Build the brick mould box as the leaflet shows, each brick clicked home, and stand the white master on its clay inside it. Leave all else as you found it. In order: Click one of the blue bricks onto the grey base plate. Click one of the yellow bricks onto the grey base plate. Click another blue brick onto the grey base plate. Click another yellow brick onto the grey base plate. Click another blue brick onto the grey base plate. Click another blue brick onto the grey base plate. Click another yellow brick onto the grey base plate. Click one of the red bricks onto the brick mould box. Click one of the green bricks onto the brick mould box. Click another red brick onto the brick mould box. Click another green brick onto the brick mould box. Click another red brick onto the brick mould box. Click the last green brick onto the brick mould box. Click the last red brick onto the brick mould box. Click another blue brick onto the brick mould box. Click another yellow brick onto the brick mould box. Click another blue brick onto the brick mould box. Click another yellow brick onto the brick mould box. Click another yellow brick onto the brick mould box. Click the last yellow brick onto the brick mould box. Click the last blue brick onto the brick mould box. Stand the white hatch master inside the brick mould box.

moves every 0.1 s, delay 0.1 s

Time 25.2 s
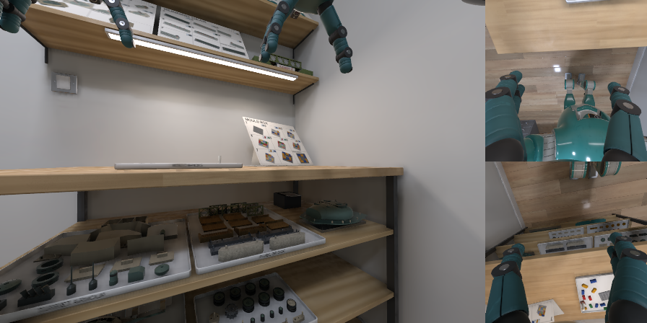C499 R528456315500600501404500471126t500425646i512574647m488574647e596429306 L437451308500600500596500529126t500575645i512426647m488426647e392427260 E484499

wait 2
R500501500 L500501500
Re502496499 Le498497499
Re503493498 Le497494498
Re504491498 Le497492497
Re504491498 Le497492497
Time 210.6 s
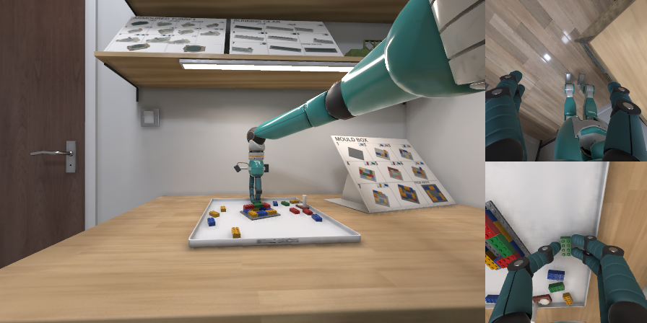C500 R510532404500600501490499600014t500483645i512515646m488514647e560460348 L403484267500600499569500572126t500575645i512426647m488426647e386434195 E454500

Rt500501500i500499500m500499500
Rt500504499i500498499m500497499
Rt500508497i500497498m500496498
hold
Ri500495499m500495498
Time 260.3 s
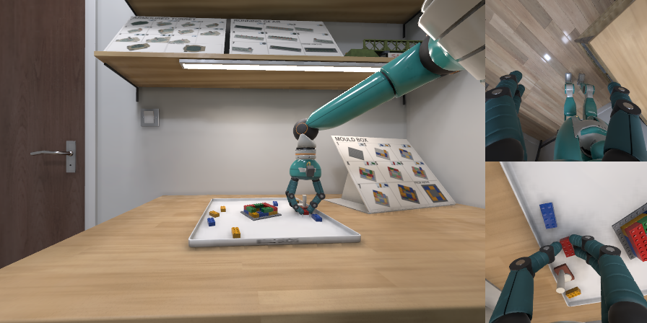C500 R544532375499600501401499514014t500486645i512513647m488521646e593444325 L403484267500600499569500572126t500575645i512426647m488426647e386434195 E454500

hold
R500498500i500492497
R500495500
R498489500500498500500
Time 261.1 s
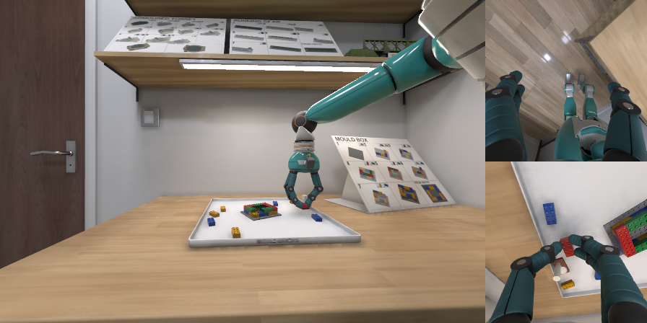C500 R542525374499600501400499500013t500486646i512512647m488520646e593444325 L403484267500600500569500572126t500575645i512426647m488426647e386434195 E454500

R477499494499465500500
R476500494500463500500
R476500495500463500500
R476500495500463500500
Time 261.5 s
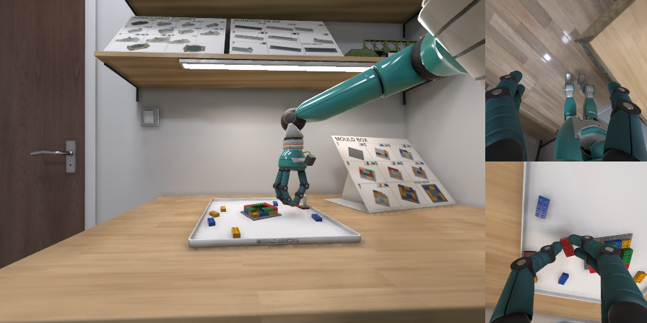C500 R532525372499600500413499450013t500486646i512512647m488520646e590447330 L403484267500600499569500572126t500575645i512426647m488426647e386434195 E454500

R476500494500463500500
R477501494500463500500
R476501495500463500500
R476500494500464500500
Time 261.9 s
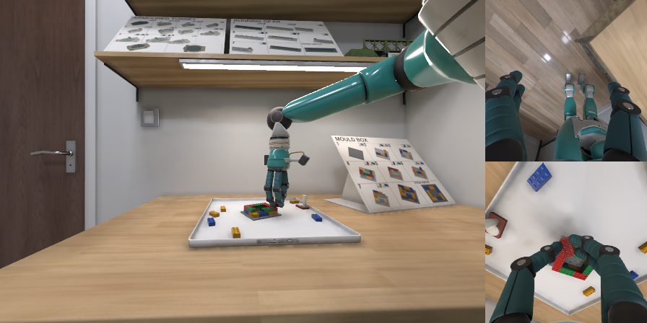C500 R521525370500600499454499411013t500486646i512512647m488520646e584450335 L403484267500600499569500572126t500575645i512426647m488426647e386434195 E454500

R477500494500464500500
R480500495500467500500
R482500496500473501500
R488500498500483500500
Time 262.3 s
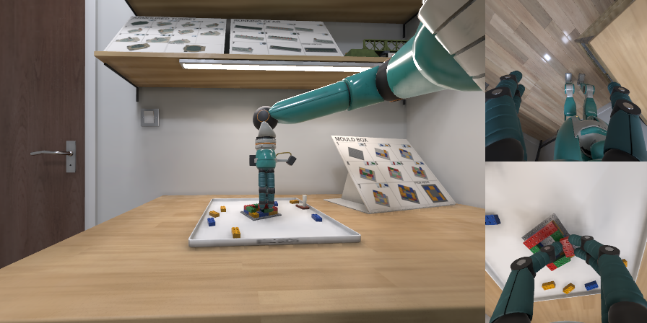C500 R512525367500600499503499400013t500486646i512512647m488520646e579454339 L403484267500600499569500572126t500575645i512426647m488426647e386434195 E454500

R495500499500492500500
R498500499500497500500
hold
R500500500
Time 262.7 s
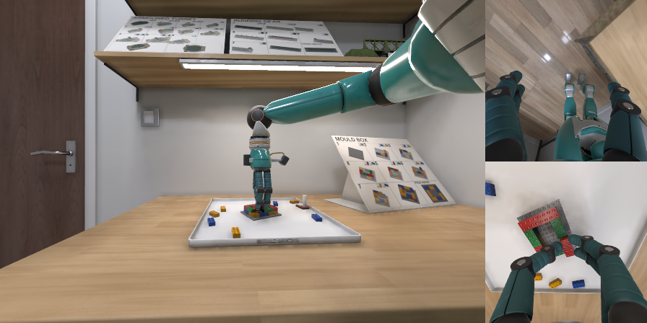C500 R509525367500600499515499401013t500486646i512512647m488520646e578454340 L403484267500600499570500572126t500575645i512426647m488426647e386434195 E454500

hold
hold
R499501501500498500500
R498502502500497500500
R498504502
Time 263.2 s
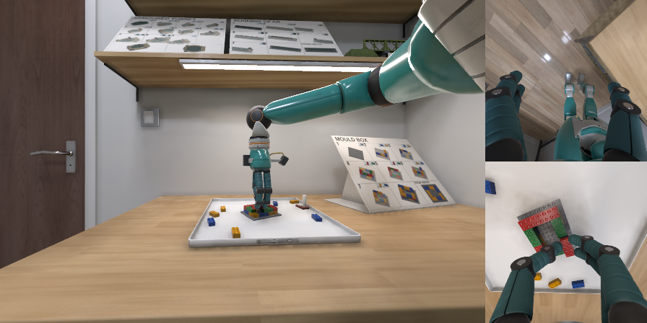C500 R509525367500600499517499402013t500486646i512512647m488520646e578455340 L403484267500600499569500572126t500575645i512426647m488426647e386434195 E454500

R499506501500499500500
R500506500
R500505499
hold
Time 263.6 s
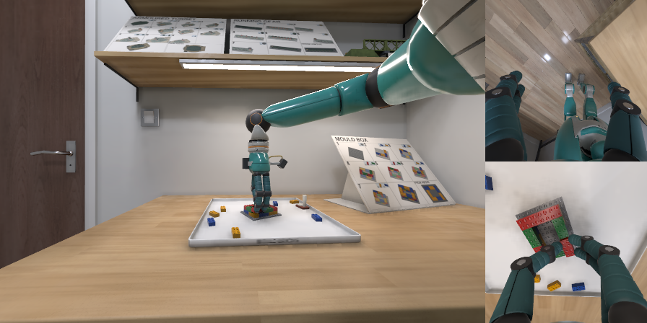C500 R509527367500600499518499402013t500486646i512512647m488520646e577456341 L403484267500600499569500572126t500575645i512426647m488426647e386434195 E454500

hold
hold
R501500501t500506498m500499500
R501500502t500505498i500494498
R501502502m500501500
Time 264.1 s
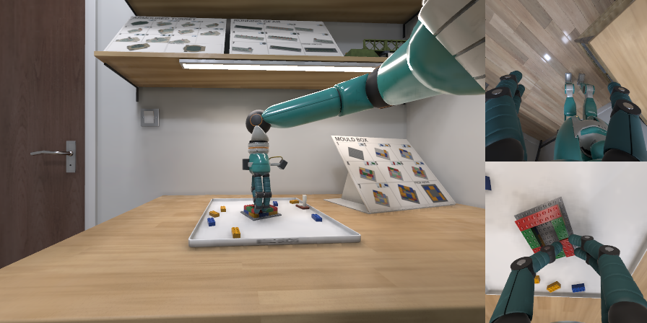C500 R509528368500600499518499402013t500486646i512512647m488520646e577456341 L403484267500600499569500572126t500575645i512426647m488426647e386434195 E454500

R501504501t500504498
R500501500
R500498500i500494498m500499500
hold
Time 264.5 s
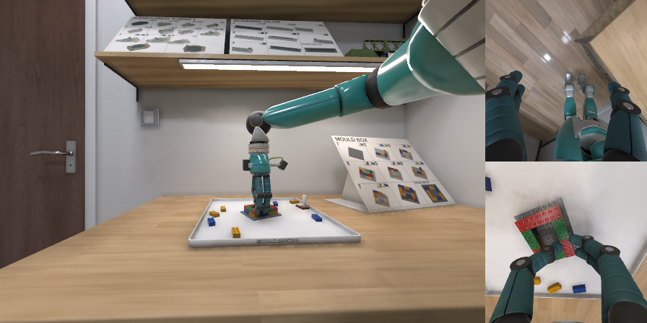C500 R509528368500600499518499402014t500486646i512512647m488521646e577456341 L403484267500600499569500572126t500575645i512426647m488426647e386434195 E454500

R500499499500502500500
R500502499
R500503500
R500501500500499500500
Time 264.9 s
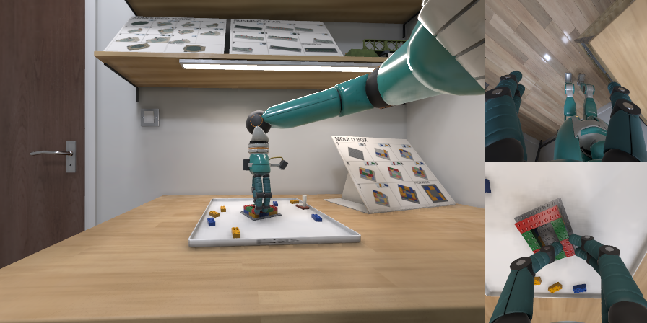C500 R509528367500600499516499401014t500486645i512512647m488521646e577456341 L403484267500600500569500572126t500575645i512426647m488426647e386434195 E454500

R500498500t500503499
R500498499
R499499498
hold
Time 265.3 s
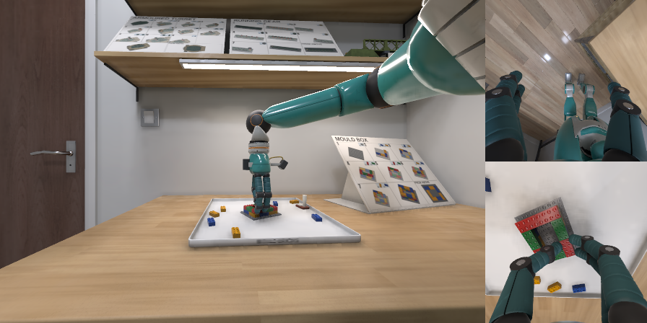C500 R509528367500600499517499402014t500485646i512512647m488521646e577456341 L403484267500600499569500572126t500575645i512426647m488426647e386434195 E454500

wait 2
Rt500502499i500497499
Rt500499500i500499500m500501500
Rt500498500i500502500m500502500
Rt500497500i500503500m500503500
Ri500503500m500501500
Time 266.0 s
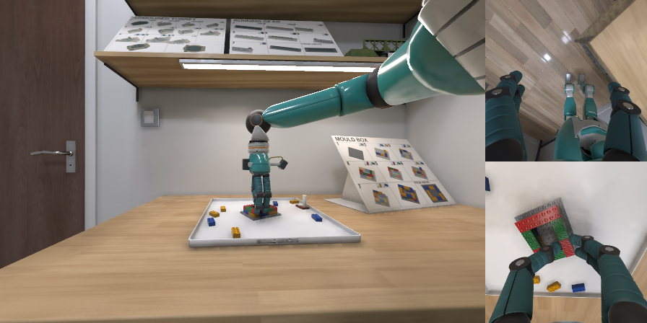C500 R509528367500600499517499402017t500484646i512513647m488522646e577456341 L403484267500600499569500572126t500575645i512426647m488426647e386434195 E454500

Rt500497500i500505500m500499500
Rm500496500
Rm500496500
hold
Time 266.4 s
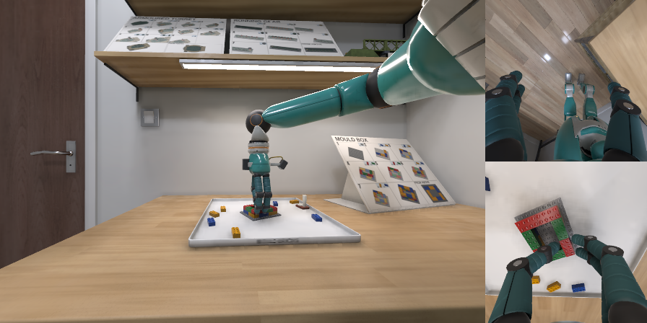C500 R509528367500600499517499402022t500481646i512518647m488521646e577456341 L403484267500600499569500572126t500575645i512426647m488426647e386434195 E454500

hold
R500497501
R500492501499500500500
R499490502497500500500
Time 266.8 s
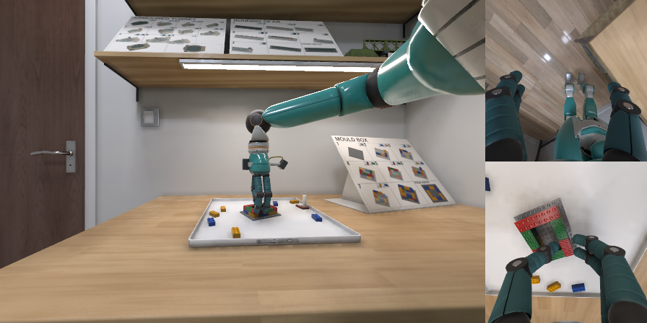C500 R509527367500600499517499402021t500480646i512518647m488519646e577455341 L403484267500600499569500572126t500575645i512426647m488426647e386434195 E454500

R498493504494500499500
R498497504493500499500
R498499502
hold
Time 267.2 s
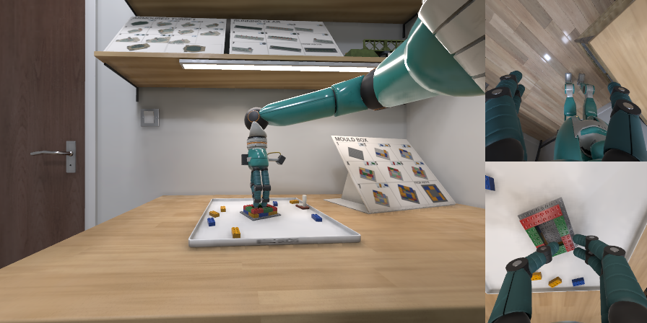C500 R508524368501600491517491402021t500480646i512518647m488519646e575457342 L403484267500600499569500572126t500575645i512426647m488426647e386434195 E454500

hold
hold
R498502504494501498500t500502499i500498499
R496503508488501498500t500507498i500494498m500496499
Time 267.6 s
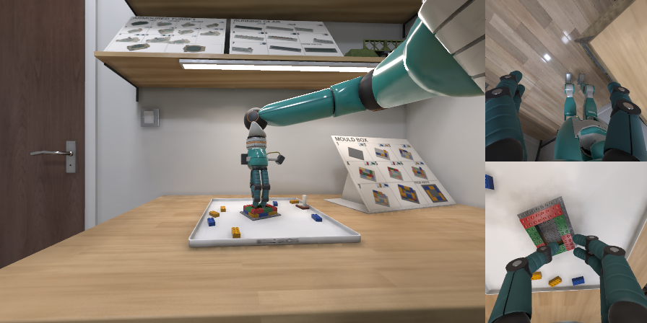C500 R508524368502600490517490402021t500480646i512518647m488519646e573458343 L403484267500600500570500572126t500575645i512426647m488426647e386434195 E454500

R497504506490501500500t500504500i500496500m500497500
R500505502496500503500t500504499i500496499m500497499
R502512499499500507500t500510496i500492497m500491497
R502518498499500509500t500501500i500499500m500499500
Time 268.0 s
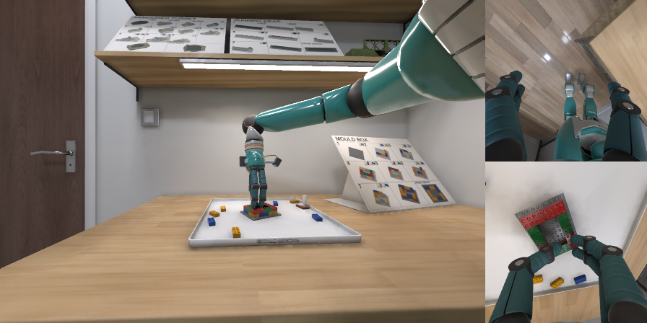C500 R507526370499598479517479404012t500486645i512514646m488516646e572460344 L403484267500600499569500572126t500575645i512426647m488426647e387434195 E454500

R501518499500500503500t500504499i500496500m500497500
R500518501501500495500t500507498i500493500m500495499
R499518501502500486500t500507497i500494500m500496499
R498515501503499482500t500505498i500495501m500497500
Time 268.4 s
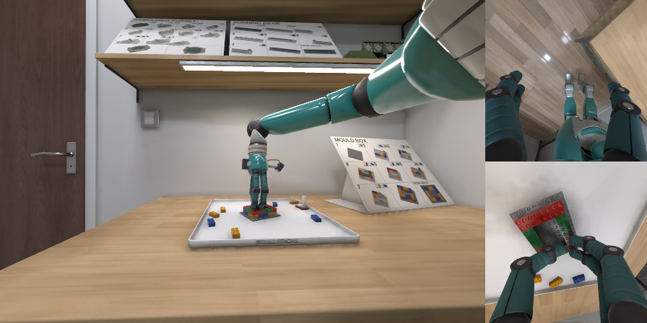C499 R507527370499598479516479404005t500490643i512512643m488512644e570461346 L403484267500600500569500572126t500575645i512426647m488426647e386434196 E454500

R499500502502499490500t500503499i500496501
R500485503502500502500t500502500i500498501m500498502
R499481494509500508500t500492503i500506502m500503503
R498485484516499509500i500507502
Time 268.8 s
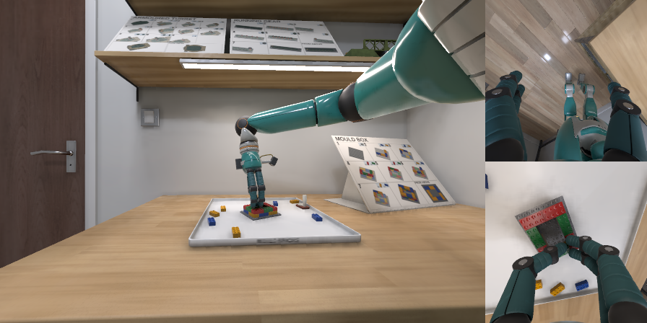C500 R507524370508598482515481403000t500493643i512508644m488510644e570459345 L403484268500600499570500572126t500575645i512426647m488426647e387434195 E454500

R499493486512499506500i500506502
hold
R499501501
hold
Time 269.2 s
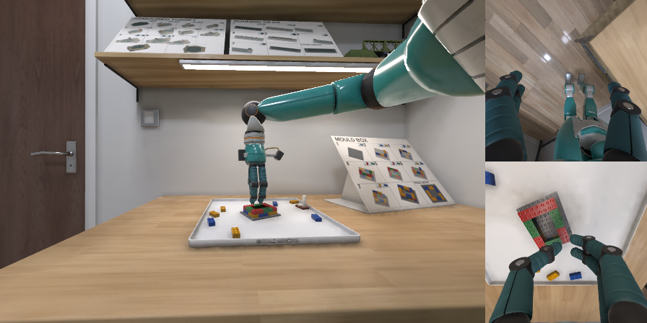C500 R506521366501600496516496401013t500485645i512514647m488514646e575456342 L403484267500600500569500572126t500575645i512426647m488426647e386434195 E454500

R500500500500501500500t500496500i500504500m500504500
R501500501500503500500
R502500504500506500500
R506501510500514500500i500502500
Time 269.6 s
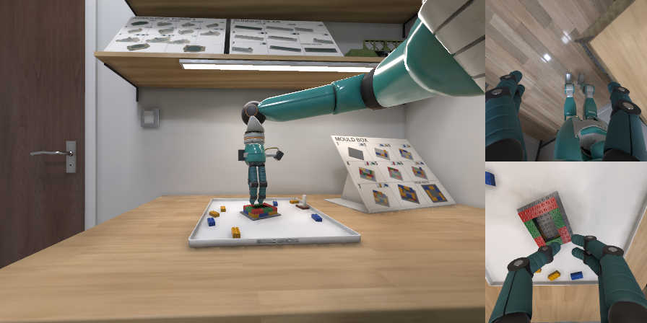C500 R506521366501600496513496401019t500481645i512517647m488517647e575456342 L403484267500600500569500572126t500575645i512426647m488426647e386434195 E454500

R509502515501523500500
R512504520501530500500
R514505522501535500500
R515505524501537500500
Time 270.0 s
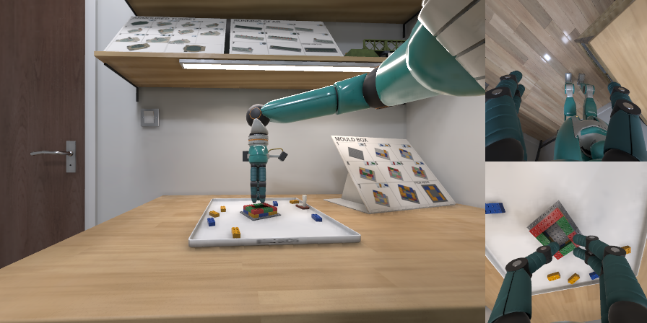C500 R510522374499600497476497403021t500481645i512518647m488518647e577456341 L403484267500600500569500572126t500575645i512426647m488426647e386434195 E454500

R515504524501537500500
R515505524500537500500
R515505524500537499500
R515505523501537499500e498500501
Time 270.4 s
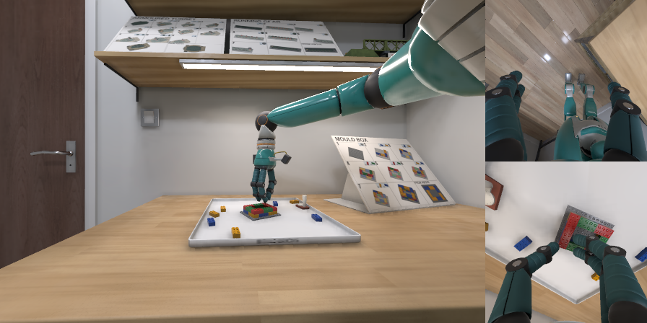C500 R517524384498600498428497431021t500481645i512518647m488518647e578456341 L403484267500600500569500572126t500575645i512426647m488426647e386434195 E454500

R514505523501537499500e496499502
R514504524501537500500
R514505523501536500500
R512504519500530499500
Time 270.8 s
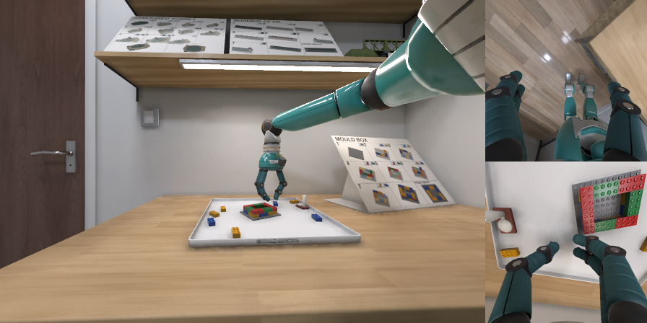C500 R523526395498600500402498480021t500481645i512518647m488518647e576457342 L403484267500600500569500572126t500575645i512426647m488426647e386434195 E454500

R509503514500522499500
R505502508501513500500
R502502503501506500500
hold
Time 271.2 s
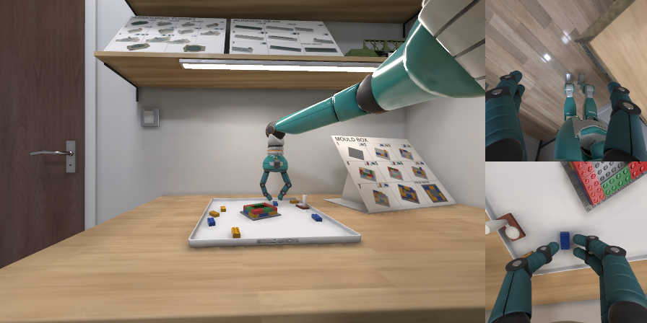C500 R526528400498600500400498509021t500481645i512518647m488518647e575458342 L403484267500600499569500572126t500575645i512426647m488426647e386434195 E454500

hold
hold
R500504500
R500507500
R500508499
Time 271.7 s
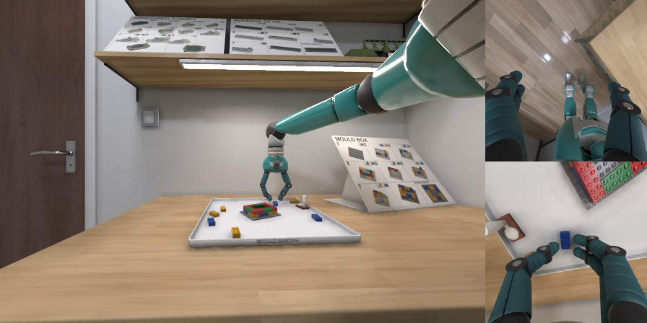C500 R527529400499600501400499510021t500481645i512518647m488518647e575459342 L403484267500600500569500572126t500575645i512426647m488426647e386434195 E454500

R500507500
R500507500
R500506500
R501504500
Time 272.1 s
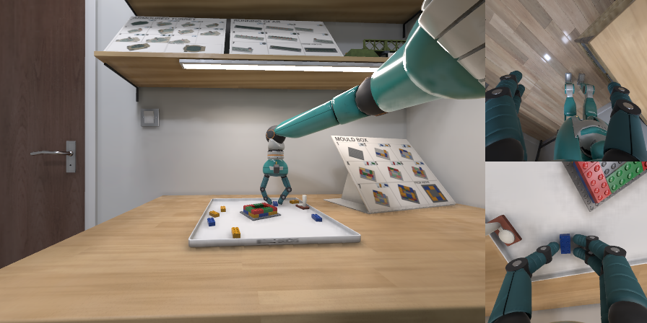C500 R527532400499600501400499510021t500481645i512518647m488518647e575459343 L403484267500600499569500572126t500575645i512426647m488426647e386434195 E454500

R500503500
hold
Rt500499501
Rt500503501i500496500m500496500
R500502500i500495500m500495500
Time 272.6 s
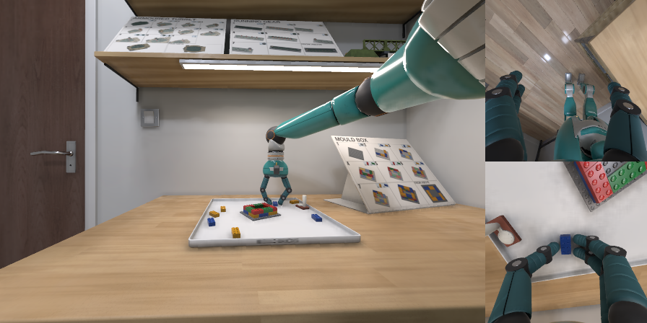C500 R527532400499600501400499510020t500482645i512518647m488518647e575459343 L403484267500600500569500572126t500575645i512426647m488426647e386434195 E454500

R500501500t500504500
Rt500505500i500495500m500495500
R499501500t500501500i500495500m500495500
Rt500502499i500499499m500499499
Rt500505497i500497498m500497498
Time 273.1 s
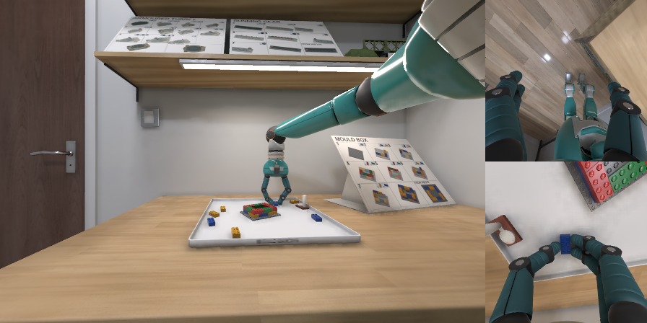C500 R527532400499600501400499510013t500483646i512513647m488513647e575459343 L403484267500600499569500572126t500575645i512426647m488426647e386434195 E454500

Rt500508497i500496498m500496498
hold
hold
R500499500
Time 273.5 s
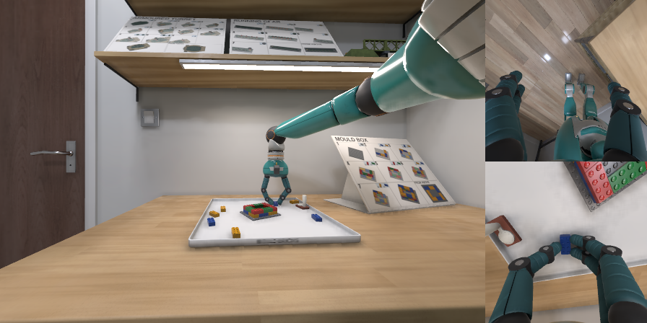C500 R527532400499600501400499509012t500485645i512514646m488514646e575459343 L403484267500600500569500572126t500575645i512426647m488426647e386434195 E454500

R500497500
R500491500
R499486499500499500500
R495485494500497500500
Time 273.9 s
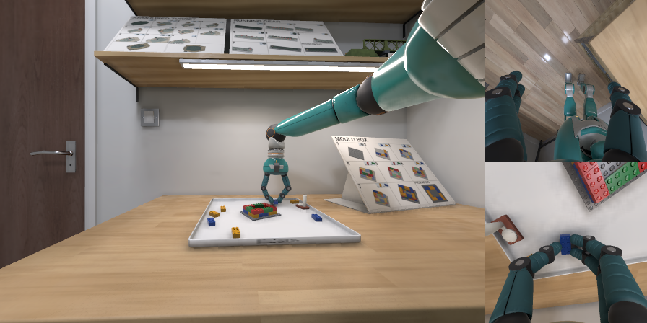C500 R527528399499600501400498509012t500485645i512514647m488514647e575458342 L403484267500600499569500572126t500575645i512426647m488426647e386434195 E454500

R490488486500493500500
R481493474500488500500
R474497463499483500500
R469499457499480500500
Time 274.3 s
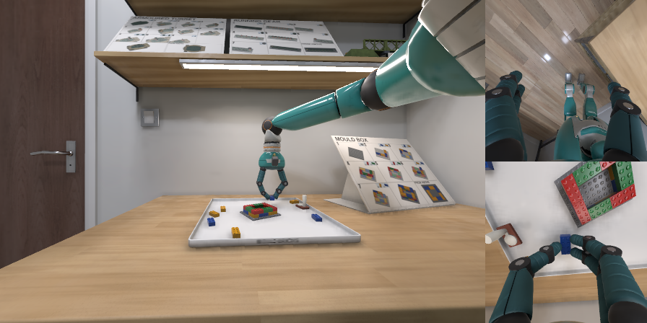C500 R519525389499600500400499492012t500485645i512514647m488514647e577456341 L403484267500600499569500572126t500575645i512426647m488426647e386434195 E454500

R468500455500479500500
R472500459500481500500
R477500467499484500500
R485501479499490500500
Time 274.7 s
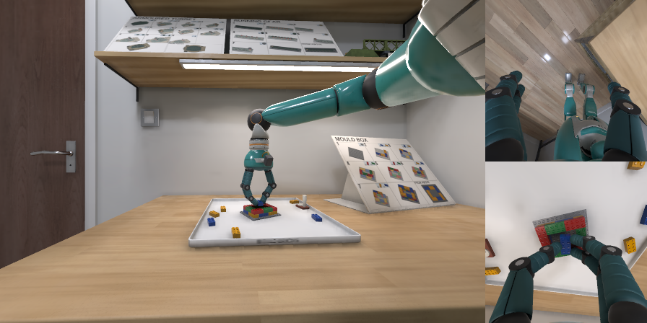C500 R507525371499600500407499464012t500485645i512514647m488514647e576456342 L403484267500600499569500572126t500575645i512426647m488426647e386434195 E454500

R492501489499495500500
hold
hold
R500500500
hold
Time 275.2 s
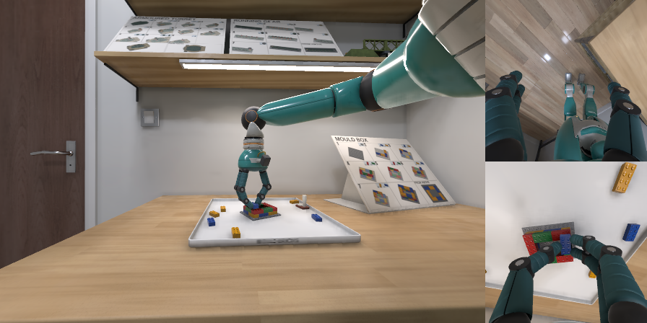C500 R505525368499600500408499460012t500485645i512514647m488514647e575457342 L403484267500600499570500572126t500575645i512426647m488426647e386434195 E454500

R500500500500499500500
R500501498500496500500
R499502496500494500500
R499501497500496500500
R500501499500498500500
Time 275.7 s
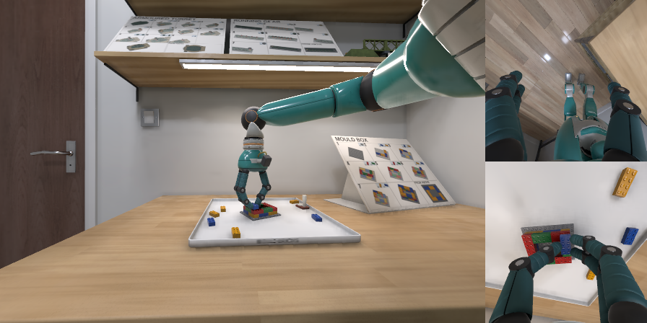C500 R504525367499600500411499455012t500485645i512514647m488514647e575457342 L403484267500600499569500572126t500575645i512426647m488426647e386434195 E454500

hold
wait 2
Rt500504498
R500500500500501500500t500504499
R500502500t500503499i500496499m500496499
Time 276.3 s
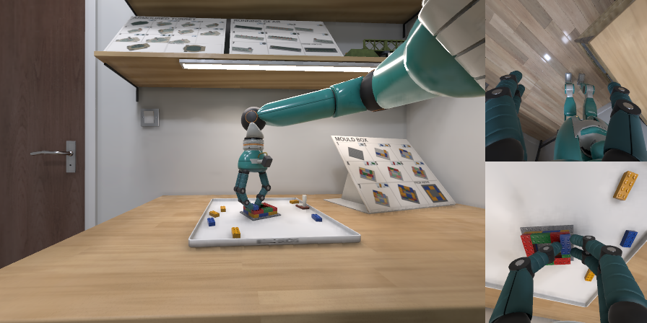C500 R504526367499600500411499454012t500484645i512514647m488514647e575457342 L403484267500600499569500572126t500575645i512426647m488426647e386434195 E454500

R500503500i500497499m500497499
R500501500
R500499500i500498499
R501498500t500503499m500498499
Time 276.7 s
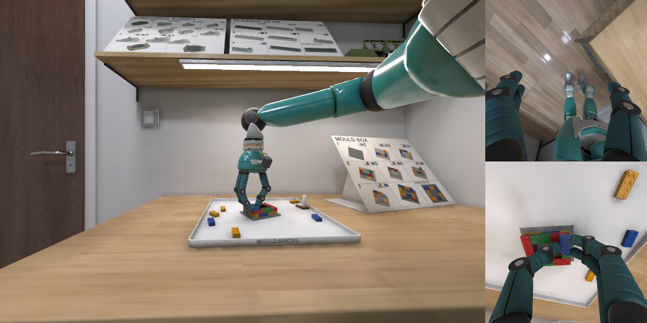C500 R504526367499600500411499454012t500484645i512513646m488513647e575457342 L403484267500600500569500572126t500575645i512426647m488426647e386434195 E454500

R501499501
R500502500
R500504500
R500501500
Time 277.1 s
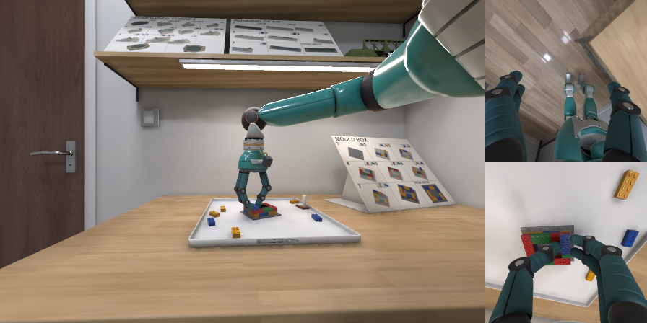C500 R505526368499600500411499454013t500484645i512514646m488513646e575457342 L403484267500600499569500572126t500575645i512426647m488426647e386434195 E454500

R500498500
R501498501
R502499501
hold
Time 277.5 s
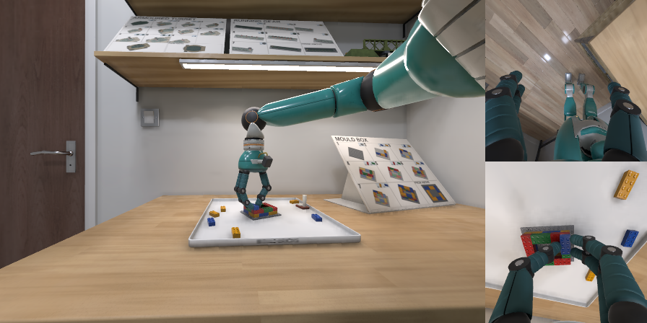C500 R505526368499600500411499454013t500484645i512514646m488514646e575457342 L403484267500600499569500572126t500575645i512426647m488426647e386434195 E454500

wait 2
Rt500502500i500499500m500499500
Rt500499500i500499500m500499500
Rt500498500i500502500m500502500
Rt500497500i500503500m500503500
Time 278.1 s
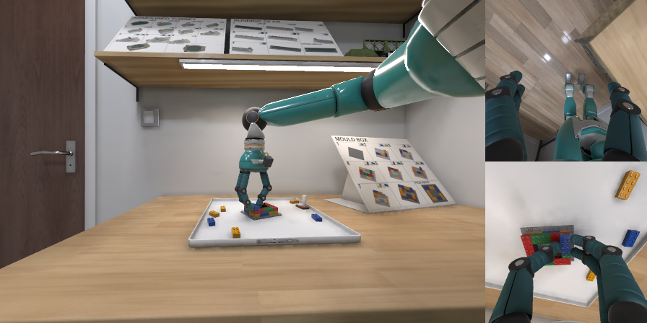C500 R505526368499600500411499454014t500483646i512514647m488514647e575457342 L403484267500600499569500572126t500575645i512426647m488426647e386434195 E454500

hold
Ri500503500m500503500
hold
hold
R501497500i500501500m500501500
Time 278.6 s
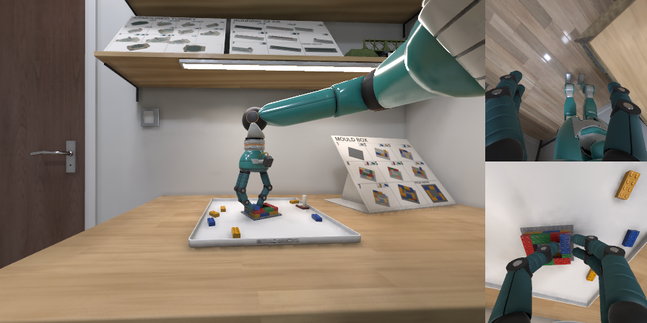C500 R505526368499600500411499454020t500481646i512518646m488518647e575457342 L403484267500600499569500572126t500575645i512426647m488426647e386434195 E454500

R501492500500501501500
R502490501499505503500
R505492501498510506500
R505496501498510506500
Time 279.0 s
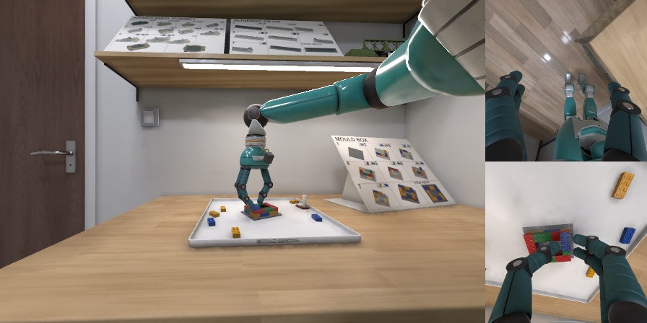C500 R506522368496600499409496459021t500481646i512518647m488518647e578454340 L403484267500600499569500572126t500575645i512426647m488426647e386434195 E454500

hold
hold
R500500500500500500500
hold
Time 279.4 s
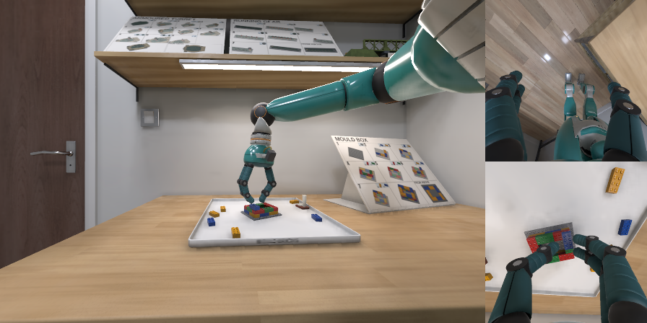C500 R507522368491600498407491466021t500481646i512518647m488518647e580454339 L403484267500600499569500572126t500575645i512426647m488426647e386434195 E454500

R503500500499506504500t500503499i500499500m500499500
R507502501497516510500t500509497i500494498m500494498
R508503501497517510500t500503499i500498499m500498499
R505503500500509506500t500508497i500494498m500494498
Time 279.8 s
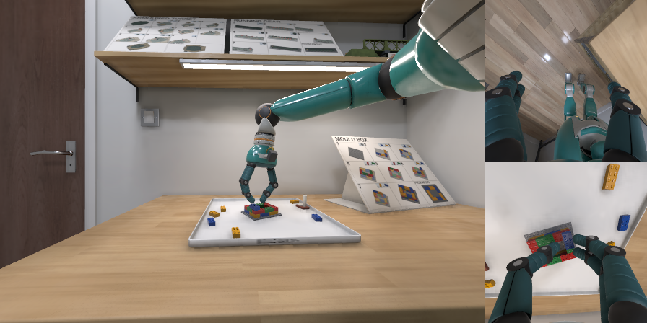C500 R509522368482598497404482480013t500485644i512516646m488516646e585450335 L403484267500600499570500572126t500575645i512426647m488426647e386434195 E454500

R501508499504502503500t500498501i500499501m500500501
R499517499509500501500t500502500i500499500m500498500
R499518499507500501500t500507498i500495499m500495499
R502517500499500499500t500511495i500494499m500492497
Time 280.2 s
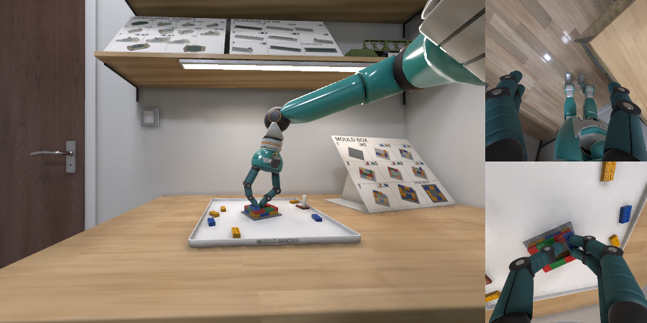C500 R508525368477597507404478482009t500487644i512512643m488513646e587448333 L403484267500600500569500572126t500575645i512426647m488426647e386434195 E454500

R503517502490500496500t500508497i500496502m500494498
R504517503482500494500t500492503i500504505m500504502
R506507502485500495500t500488505i500506506
R507490501496499497500i500508506m500506504
